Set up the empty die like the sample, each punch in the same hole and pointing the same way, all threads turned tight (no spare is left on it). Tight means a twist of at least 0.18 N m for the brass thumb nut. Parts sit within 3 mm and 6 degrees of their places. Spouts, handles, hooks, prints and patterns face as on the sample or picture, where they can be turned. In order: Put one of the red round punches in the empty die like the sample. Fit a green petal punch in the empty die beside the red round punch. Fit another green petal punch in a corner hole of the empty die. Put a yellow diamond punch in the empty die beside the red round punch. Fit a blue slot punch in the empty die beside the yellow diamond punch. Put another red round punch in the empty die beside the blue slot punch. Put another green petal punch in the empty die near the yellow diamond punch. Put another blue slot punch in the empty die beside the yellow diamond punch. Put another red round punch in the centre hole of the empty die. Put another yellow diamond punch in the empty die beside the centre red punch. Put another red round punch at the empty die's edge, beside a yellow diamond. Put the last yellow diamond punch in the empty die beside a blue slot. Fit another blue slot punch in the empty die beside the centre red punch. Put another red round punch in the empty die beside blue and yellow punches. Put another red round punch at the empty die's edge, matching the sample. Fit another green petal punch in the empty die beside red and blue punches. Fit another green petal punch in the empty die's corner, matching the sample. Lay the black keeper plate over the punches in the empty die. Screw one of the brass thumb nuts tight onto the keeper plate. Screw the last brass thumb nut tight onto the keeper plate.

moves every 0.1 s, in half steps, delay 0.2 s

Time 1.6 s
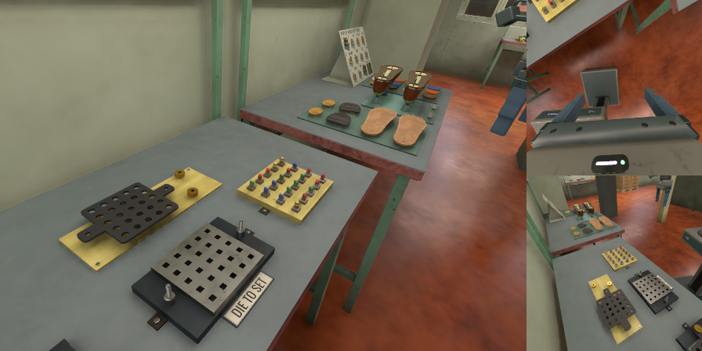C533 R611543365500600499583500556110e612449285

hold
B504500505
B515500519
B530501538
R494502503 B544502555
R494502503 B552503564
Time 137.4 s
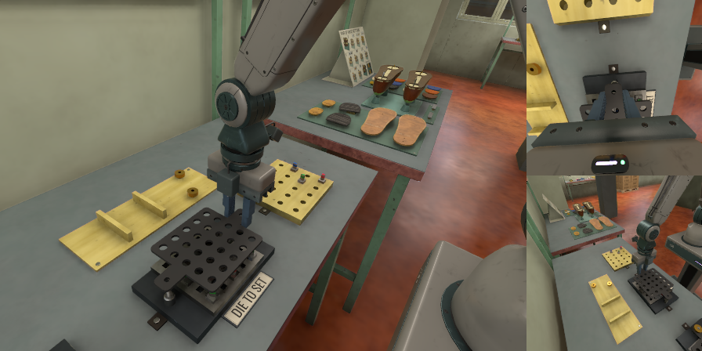C533 R498597356501600500584500445029e537466325

hold
R500500500
R499502499
R499504499
R500508500
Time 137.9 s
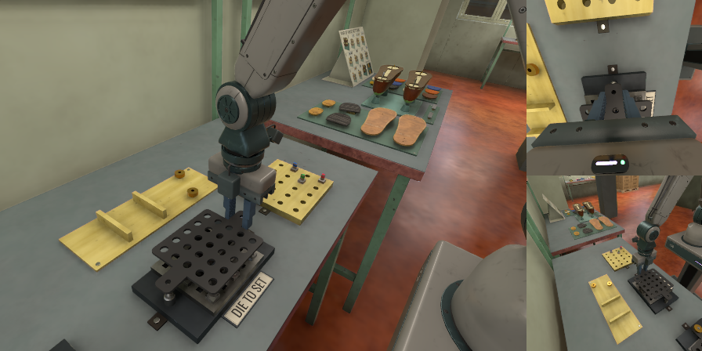C533 R499598356501600500584499445029e537467325

R500510500
R500510500
R500510500
R500512500
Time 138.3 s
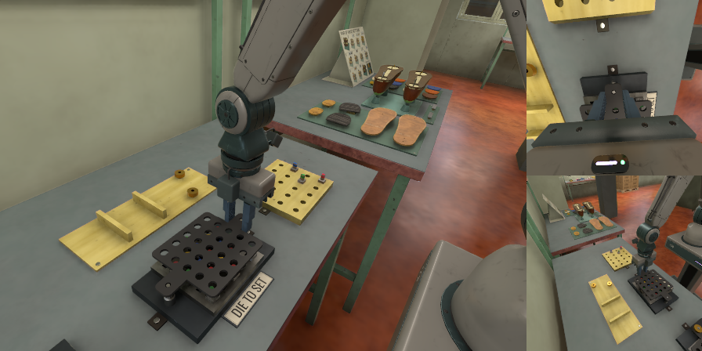C533 R498600356501600500584499445029e536468326

R500512500
R500510500
R500510500
R500510500
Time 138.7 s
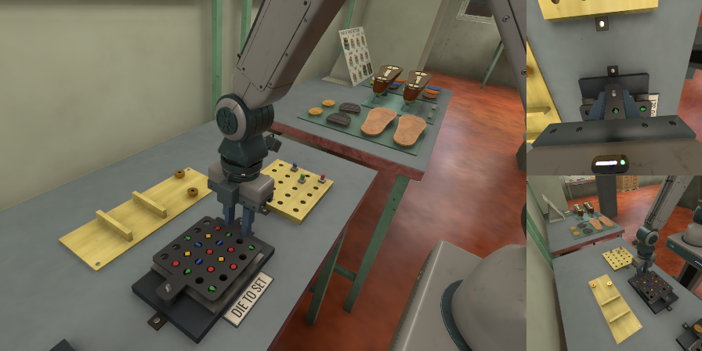C533 R498603356501600500584499445029e534469327

R501510499
R501506499
hold
hold
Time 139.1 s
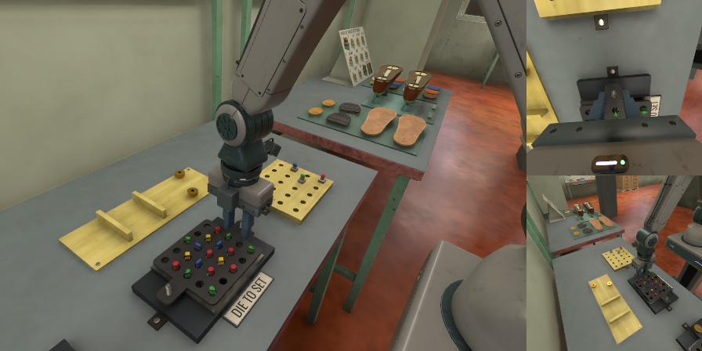C533 R498605355501600500584499445029e533470328

hold
R500500500500500500513
hold
hold
hold
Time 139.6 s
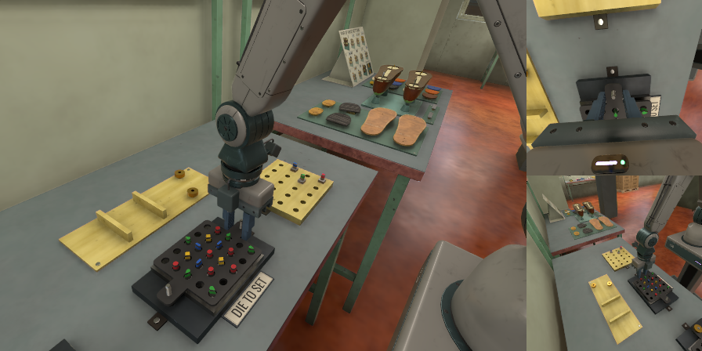C533 R498605355501600500584499445042e533470328

R500496500
R500486500
R500472503
R497458506
R489454515500490500500
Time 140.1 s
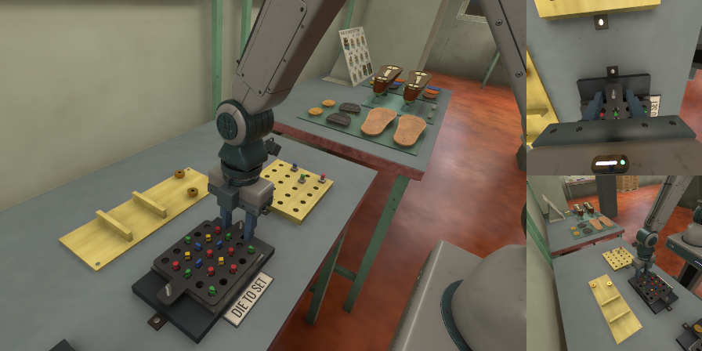C533 R498604355501600500584499445042e533470328

R477464528500474500500
R466478540501450499500
R462492547501422499500
R461498548500404500500
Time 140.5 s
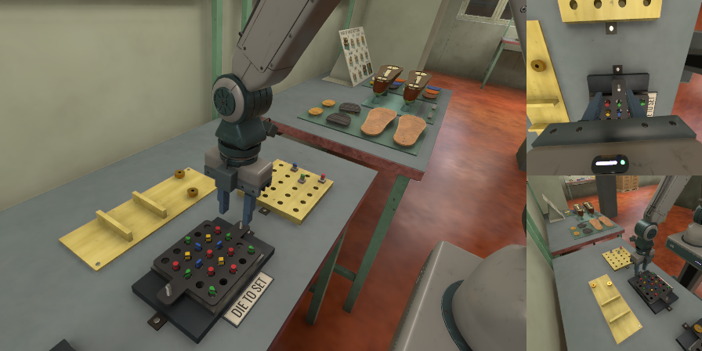C533 R496595358500600500588500453042e538467326

R461502548500396500500
R461504548500392500500
R461504545500390500500
R462502547500390500500e507534563
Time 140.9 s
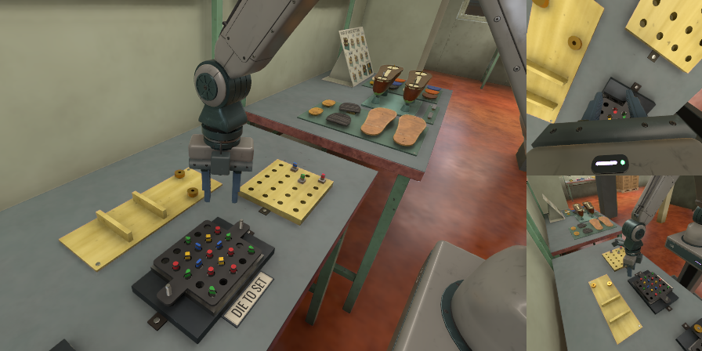C533 R488594369501600500599499515042e537471336

R464502548500392500500
R462504550500392500500
R461506545500392500500
R462508544500394500500
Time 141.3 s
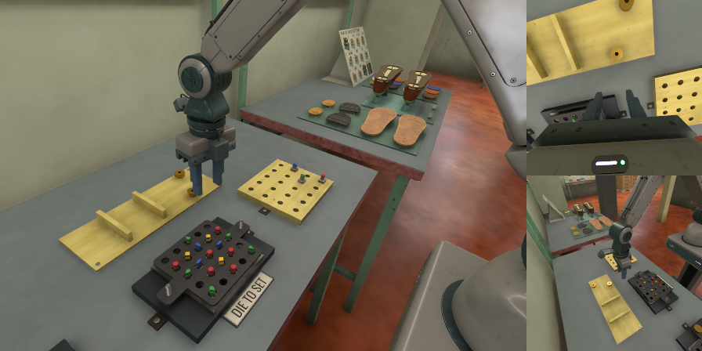C533 R480595378501600501559499581042e538478348

R466510542499398501500
R474514534499416501500
R484516520500442500500
R492512509501468501500
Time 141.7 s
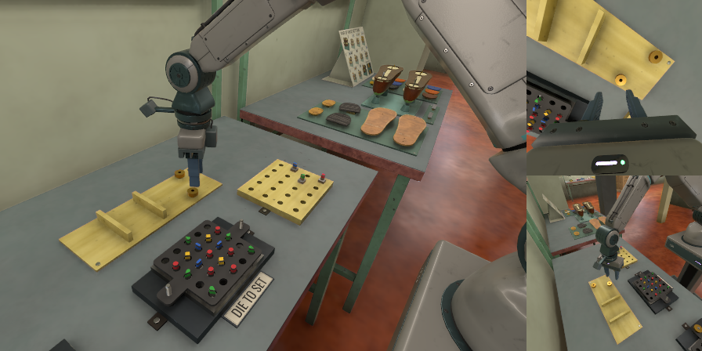C533 R472597388501600500486500599042e538488359

R497506503501486501500
hold
hold
hold
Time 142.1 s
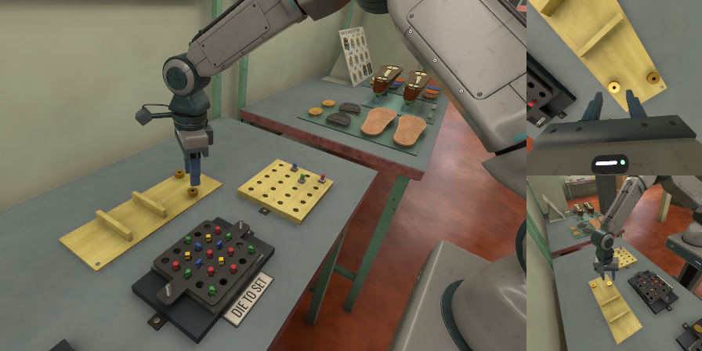C533 R470599391501600500458500591042e538492363

R500506500
R500514500
R499526499
R499534499
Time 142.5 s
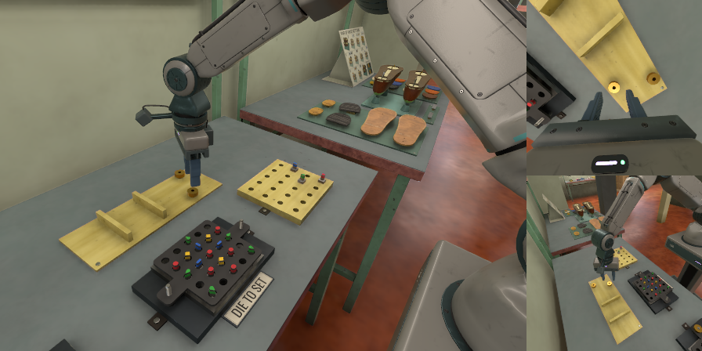C533 R470600391501600501458500591042e537493363

R500540500
R501538501
R500528500
R500516500
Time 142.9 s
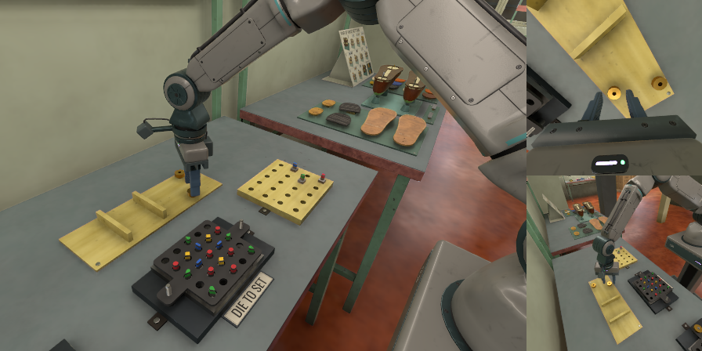C533 R470607391501600501458500591042e535496364

R500506500
hold
hold
hold
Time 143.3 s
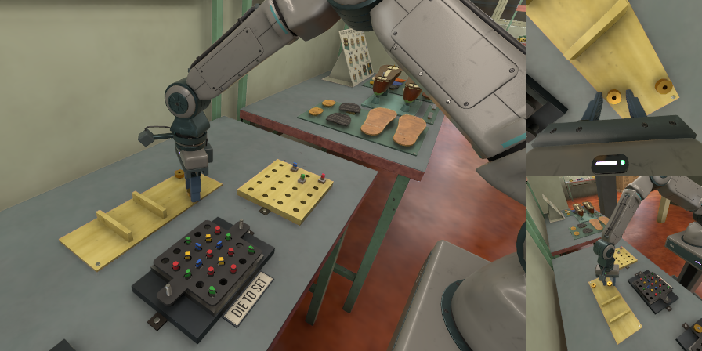C533 R470610391501600501458500591042e534498365

R500500500500500500460
R500500500500500500460
R500500500500500500469
hold
R500494500
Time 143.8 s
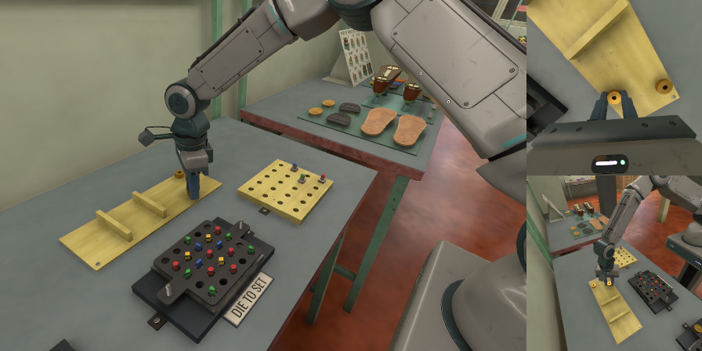C533 R470610391501600501458500591023e534498365

R500486500
R500472500500498500500
R500458500500494500500
R503446497500482500500
R508444491500460500500
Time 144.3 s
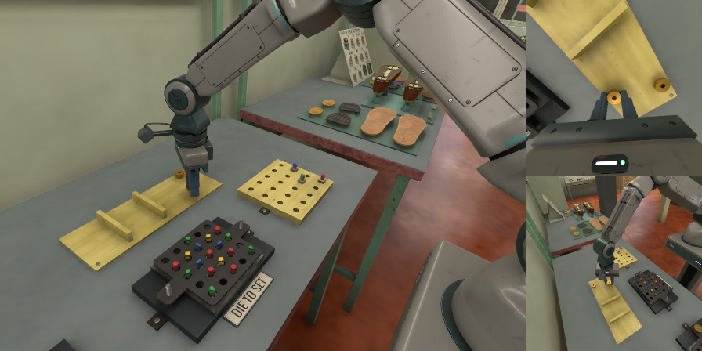C533 R470608391501600501457500590023e535497364

R518448484500436500500
R526460472501414499500e546472507
R534472463501402499500
R538484459500398497500
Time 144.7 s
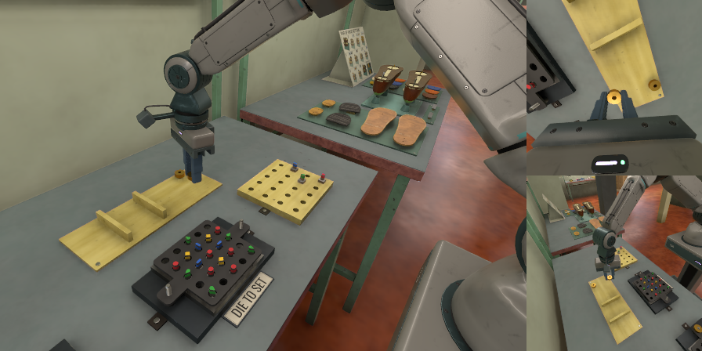C533 R471597389501600501434500576023e541490363

R539494457499398499500
R541498456499398499500
R541500456500396500500
R541500456500396500500
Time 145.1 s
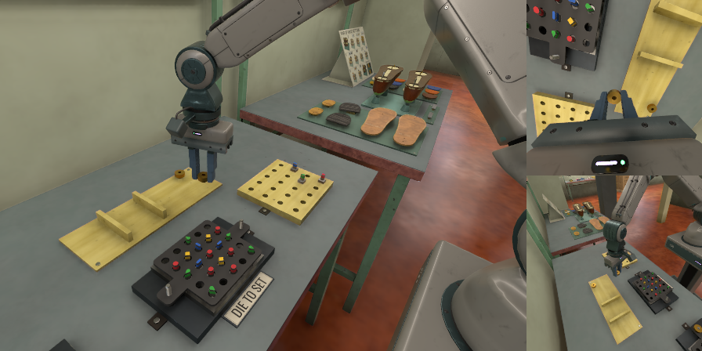C533 R479593381501600501401501513023e550486365

R541500456499398499500
R541498456499398499500
R541500456499400499500e542502517
R541502456500408500500e540504515
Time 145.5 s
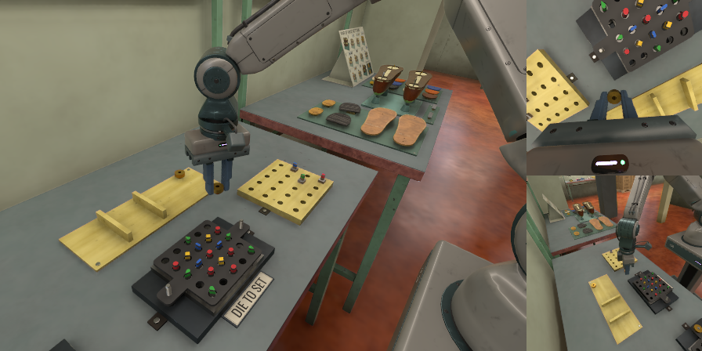C533 R488593371501600501419502442023e559483367

R539506457499428499500
R535510462499452499500
R526514469499474499500
R515516481
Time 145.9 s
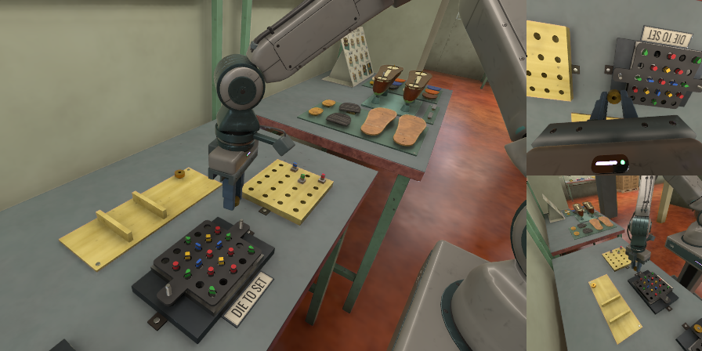C533 R496593362501600501471501404023e567483369

R508514491
hold
hold
hold
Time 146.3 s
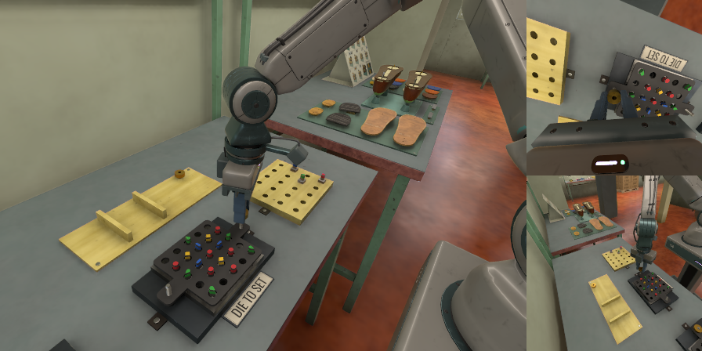C533 R500596358502600501482501402023e567483370

R500500500
R500502500
R500506500
R500508500
R500510500
R500512500
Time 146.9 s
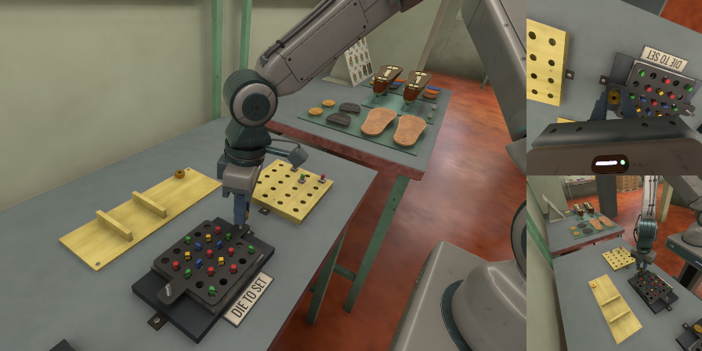C533 R500597358502600501482501402023e567484370

R500512500
R500512500
R501510501
R501512501
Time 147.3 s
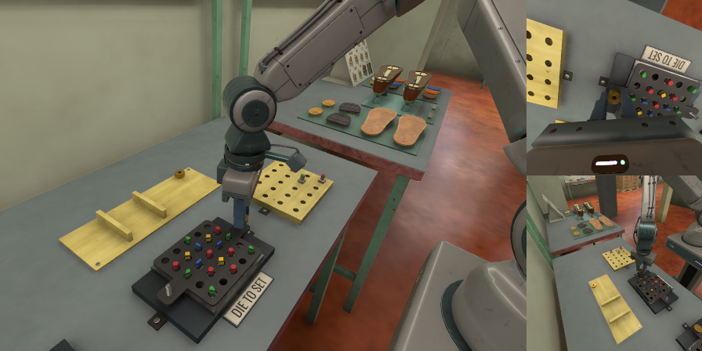C533 R500600358502600500482501402023e566485371

R500510500
R500500500
R500500500500500500500
hold
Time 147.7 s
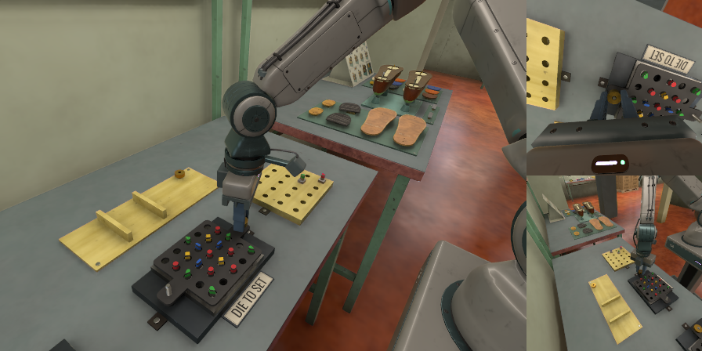C533 R500601358501600500482501402023e565486371

hold
hold
hold
R500500500500524500500
R500500500500552500500
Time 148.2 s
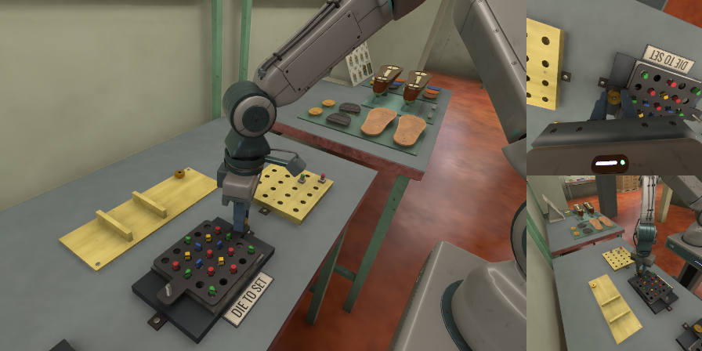C533 R500601358501600500482501402023e565486371

R501500499500584500500
R501500499500606500500
R501500499500618500500
R501500499500620500500
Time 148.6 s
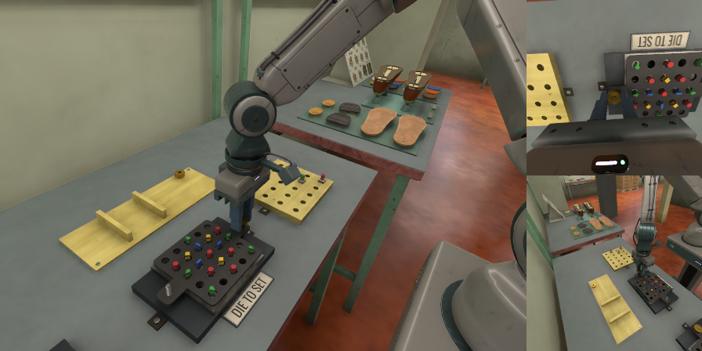C533 R500601358501600500441501419023e563483368

R501500499500620500500e476476464
R501500499500620500500
R501500499500620500500
R501500499500620500500
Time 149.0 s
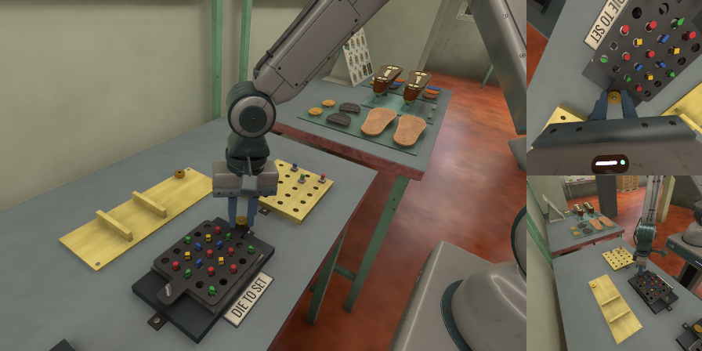C533 R500601358501600500400501493023e558477360

R500500500499620499500
R500500500499620499500
R500500500500620500500
R500500500500620500500
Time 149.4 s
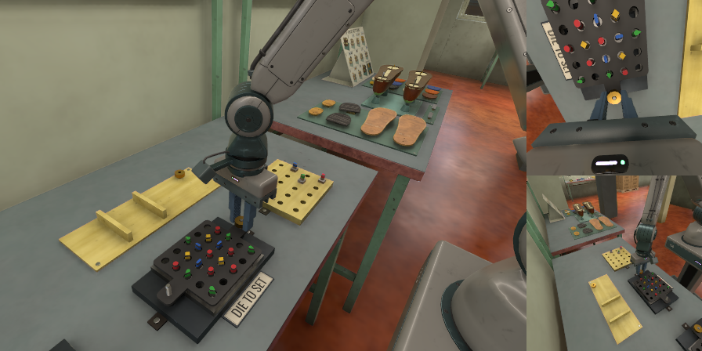C533 R500601358501600500431500572023e552472352

R500500500500620500500
R500500500500620500500
R500500500500618500500
R500500500500618500500
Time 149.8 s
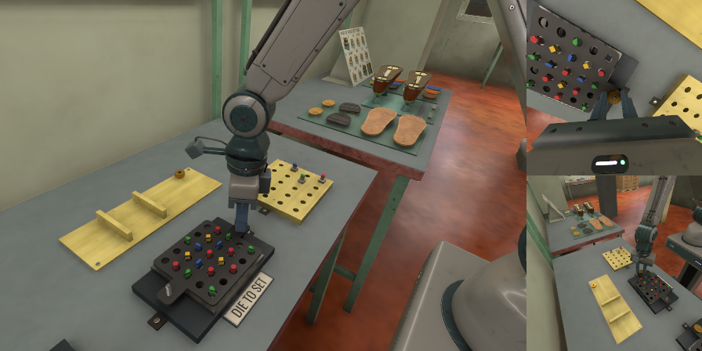C533 R500601358501600500511499599023e547469343

R500500500500620500500
R500500500500620500500e481498474
R500500500500620500500
R500500500500620500500
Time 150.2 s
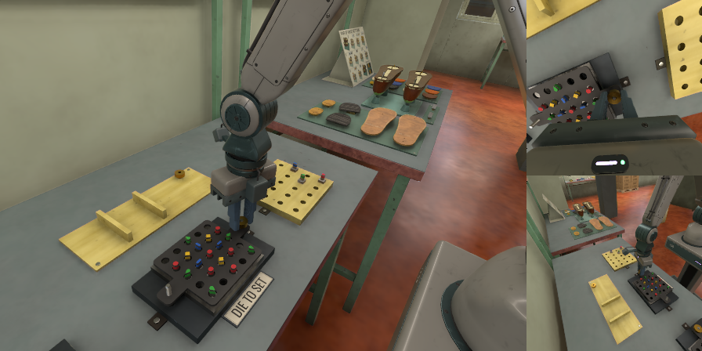C533 R500601358501600500583499556023e541468336

R500500500500620500500
R500500500500620500500
R500500500500620500500
R500500500500620500500
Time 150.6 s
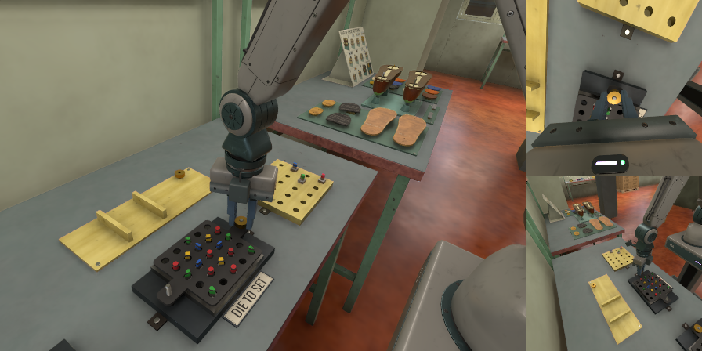C533 R500601358501600500596499472023e537468329

R500500500500618500500
R500500500501614501500
R500500500501596501500
R500500500500570500500
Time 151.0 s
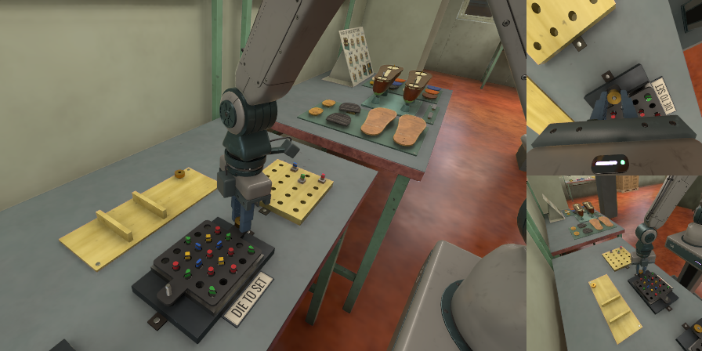C533 R500601358501600500541499409023e532469322

R500500500500538500500
hold
hold
R500500500500500500510
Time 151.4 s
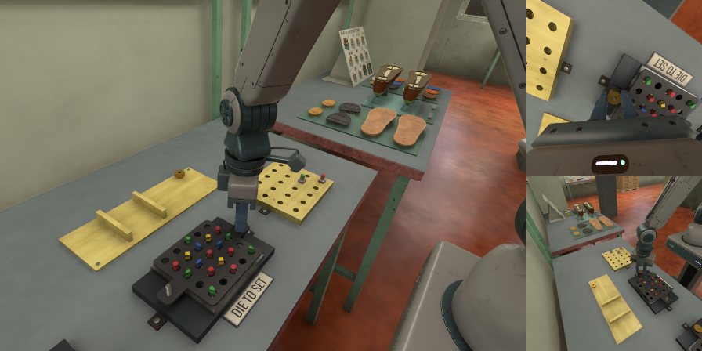C533 R500601358501600500499500400023e528470317

hold
hold
hold
R501500501500496500500
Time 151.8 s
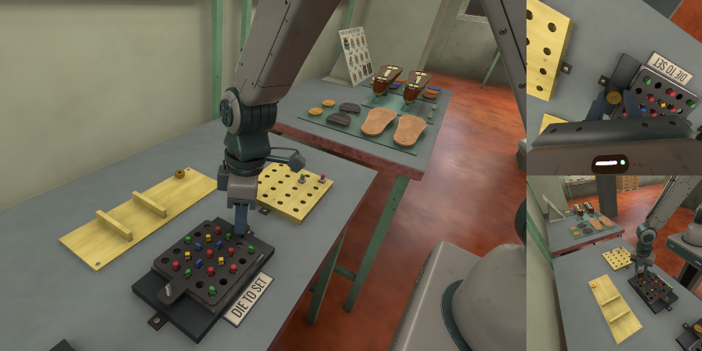C533 R500601358501600500499500400033e528470317

R501500501500476500500
R501500499500450500500
R501500499500418500500
R500500500500394500500
R500500500500382500500
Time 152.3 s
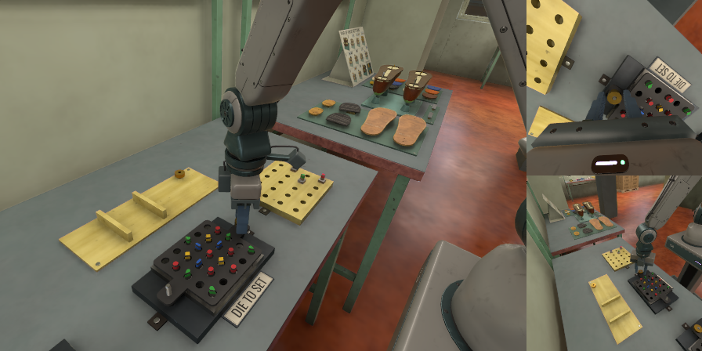C533 R500601358501600500516500401033e529470319

R500500500500380500500e530494541
R500500500500380500500
R500500503500380500500
R500500500500380500500
